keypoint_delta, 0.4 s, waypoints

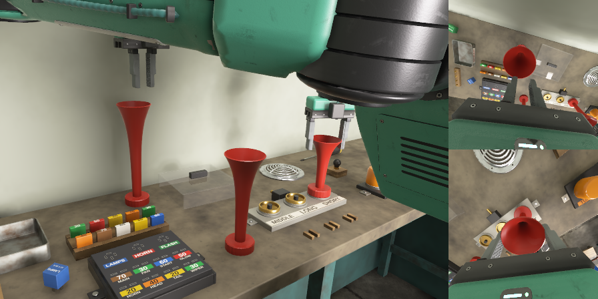R 269 256 882, 1 100 2, 98 -1 18, 76. L -178 108 820, 0 100 1, 76 0 65, 25. Base. Camera 412, 1 30 95, 100 -4 0

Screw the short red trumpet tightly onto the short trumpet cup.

R501500500520498572477502428 L500500500 B500500500
